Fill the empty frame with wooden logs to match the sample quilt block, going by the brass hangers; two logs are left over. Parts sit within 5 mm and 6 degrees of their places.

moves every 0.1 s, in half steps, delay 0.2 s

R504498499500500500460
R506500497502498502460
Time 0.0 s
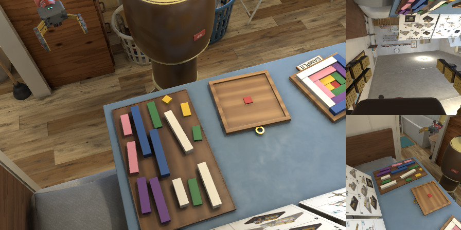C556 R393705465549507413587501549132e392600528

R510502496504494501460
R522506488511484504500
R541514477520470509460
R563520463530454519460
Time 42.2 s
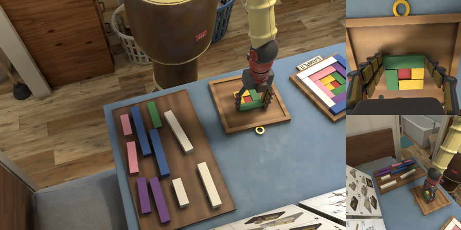C556 R554755425500600500402500479088e529592465

hold
hold
hold
R498498500500500500511
hold
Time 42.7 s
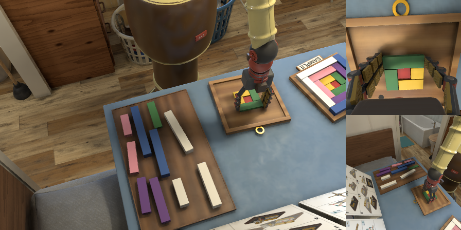C556 R554756425500600500402500479088e529592465

hold
R498496502
hold
hold
R498488500
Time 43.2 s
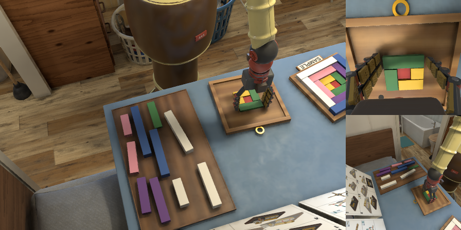C556 R554756425500600500402500479099e529592465

R498474500
R498452500
R498432502
R491418497500504500504
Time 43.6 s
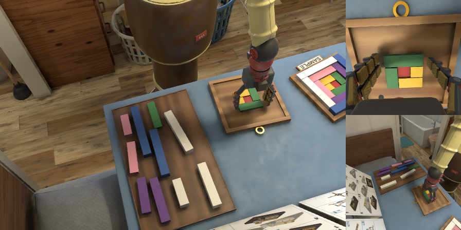C556 R554752425500600500402500479099e529590466

R480416491500510500500
R460426476496518499500
R433444464491526493500
R409466454480536489500
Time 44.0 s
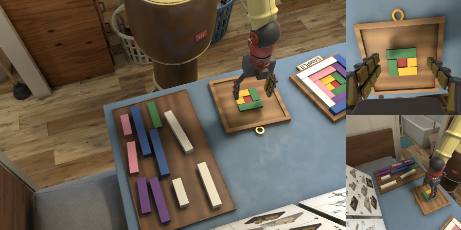C556 R551736424501600499401500483099e524580472

R392484449467542483500
R382494450456546479500
R375496456450548478500
R374494462448548478500
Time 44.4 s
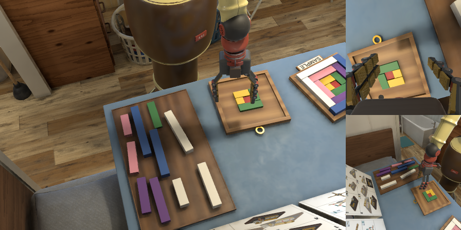C556 R532730413508598480401510509103e510572476

R369494465448544478500
R363496470454548489500
R365496478462550504500
R370496487477554518500
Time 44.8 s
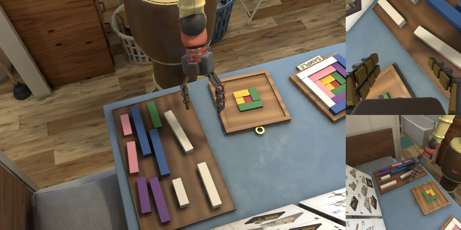C556 R510730406511585448411531532103e495573477

R380498495493554530500
R387498500506556534500
R390504508516556534500
R389512514521556531500
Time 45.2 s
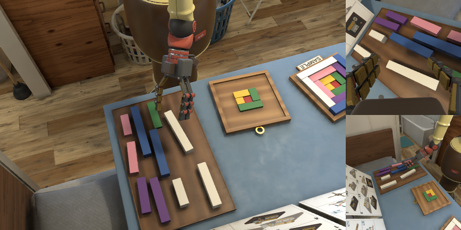C556 R479730402477574436426529560103e492577474

R386522519525556526500
R385534525523556518500
R399542525516546512500
R421546523507534507500
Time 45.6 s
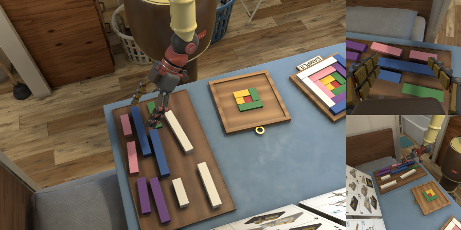C556 R455733404443574464453506588103e492581462

R450544518503522504500
R476542512500512502500
R493534507498504500500
R501524504
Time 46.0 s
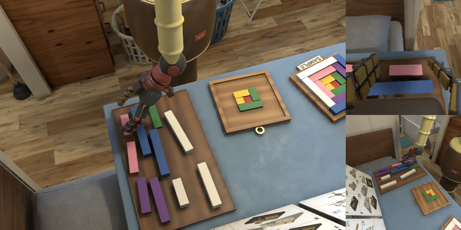C556 R441742408434573482472499596103e486591452

R500510502
hold
hold
Re503500471
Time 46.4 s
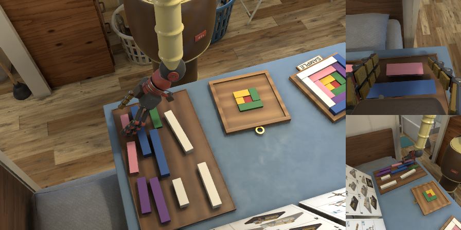C556 R440748408434573483474500597103e485596449

hold
hold
hold
R503498504
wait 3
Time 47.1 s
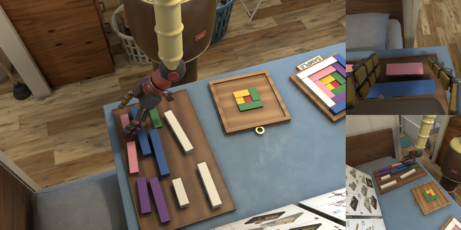C556 R440748408434573482474500597103e485596449

R499506504
R499514504
R497522505
R496520503
R498518502
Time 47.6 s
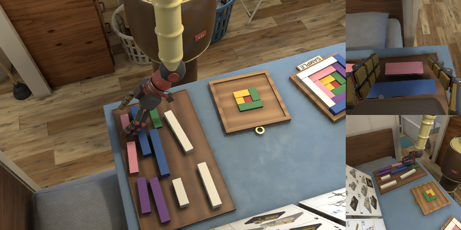C556 R440750409434573483474500597103e485598448

R500510502
R501504504
hold
hold
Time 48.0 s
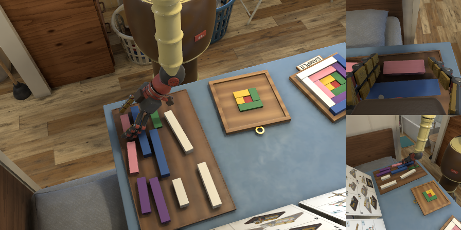C556 R439754408434573483474500597103e485602446

hold
R500496502500500500476
hold
hold
hold
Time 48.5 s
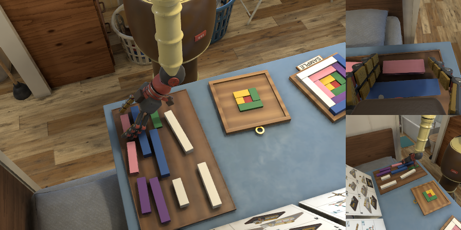C556 R439754409434573482474500597103e485602446

hold
hold
hold
hold
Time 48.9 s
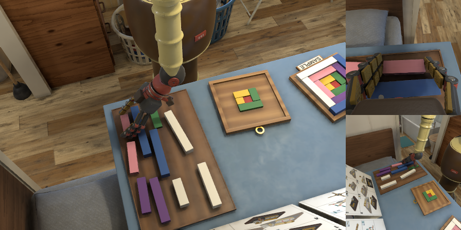C556 R440754409434573483474500597089e485602446

R498492502
R498484502
R501472504
R501460504
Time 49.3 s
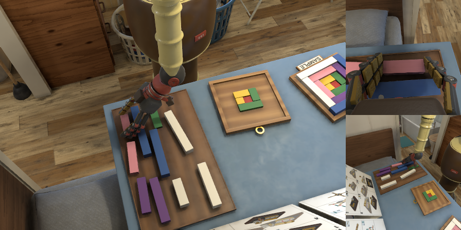C556 R439754409434573483474500597088e485602446

R503454504
R509452503
R525458502
R547466500
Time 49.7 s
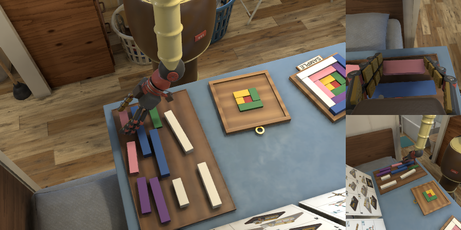C556 R440747409434573482474500597088e485596449

R578480503
R606490503500502500500
R625496506
R631498511500502500500
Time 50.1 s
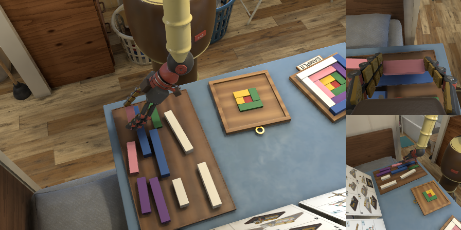C556 R449741409434573482474500597088e492590452

R634498516
R635496520500502498500
R636498526502504498500
R635500531
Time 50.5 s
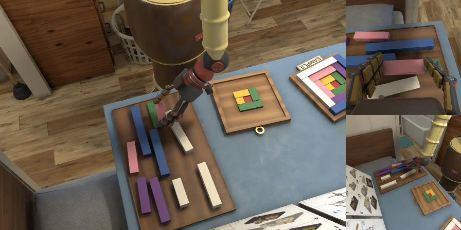C556 R476740410433572483475500597088e512591455

R633502535
R630504539500502500500
R627508544
R621514547502502498500
